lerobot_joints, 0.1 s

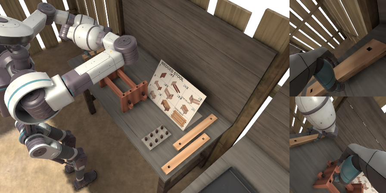R joints 111 4 -97 119 58 -100 97, 483 199 300, 5 -22 -97, 98 22 0, 16, tips 21 32 153, 23 84 155, 8 54 93. L joints 95 50 -111 82 60 -89 126, 700 489 40, -13 1 -99, -4 -100 0, 68, tips 21 -13 153, 30 -102 155, 6 -102 154. Torso joints 531. Base. Camera 52 -949 1323, 37 48 -79, 79 -62 0
{"right_j1.pos": 110.8, "right_j2.pos": 4.1, "right_j3.pos": -97.2, "right_j4.pos": 119.0, "right_j5.pos": 57.6, "right_j6.pos": -100.2, "right_j7.pos": 96.7, "right_grip.pos": 14, "right_thumb_x.pos": 21.4, "right_thumb_y.pos": 32.5, "right_thumb_z.pos": 152.8, "right_index_x.pos": 22.9, "right_index_y.pos": 84.0, "right_index_z.pos": 155.2, "right_middle_x.pos": 8.4, "right_middle_y.pos": 54.5, "right_middle_z.pos": 92.9, "left_j1.pos": 95.3, "left_j2.pos": 49.9, "left_j3.pos": -110.5, "left_j4.pos": 81.7, "left_j5.pos": 59.8, "left_j6.pos": -88.7, "left_j7.pos": 126.0, "left_grip.pos": 57, "left_thumb_x.pos": 21.3, "left_thumb_y.pos": -13.5, "left_thumb_z.pos": 153.1, "left_index_x.pos": 29.6, "left_index_y.pos": -102.4, "left_index_z.pos": 154.6, "left_middle_x.pos": 5.6, "left_middle_y.pos": -101.9, "left_middle_z.pos": 154.2, "t1.pos": 531.2, "forward.pos": 0.0, "left.pos": 0.0, "turn_left.pos": 0.0}

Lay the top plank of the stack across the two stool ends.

{"right_j1.pos": 110.8, "right_j2.pos": 4.1, "right_j3.pos": -97.2, "right_j4.pos": 119.0, "right_j5.pos": 57.6, "right_j6.pos": -100.2, "right_j7.pos": 96.7, "right_grip.pos": 14, "right_thumb_x.pos": 21.3, "right_thumb_y.pos": 32.7, "right_thumb_z.pos": 152.6, "right_index_x.pos": 22.7, "right_index_y.pos": 83.6, "right_index_z.pos": 155.1, "right_middle_x.pos": 8.8, "right_middle_y.pos": 54.1, "right_middle_z.pos": 93.0, "left_j1.pos": 95.4, "left_j2.pos": 50.0, "left_j3.pos": -110.5, "left_j4.pos": 81.7, "left_j5.pos": 59.7, "left_j6.pos": -88.7, "left_j7.pos": 126.0, "left_grip.pos": 53, "left_thumb_x.pos": 21.3, "left_thumb_y.pos": -17.0, "left_thumb_z.pos": 153.2, "left_index_x.pos": 29.6, "left_index_y.pos": -98.9, "left_index_z.pos": 154.6, "left_middle_x.pos": 5.6, "left_middle_y.pos": -98.9, "left_middle_z.pos": 154.2, "t1.pos": 531.2, "forward.pos": -0.1, "left.pos": 0.0, "turn_left.pos": 0.0}
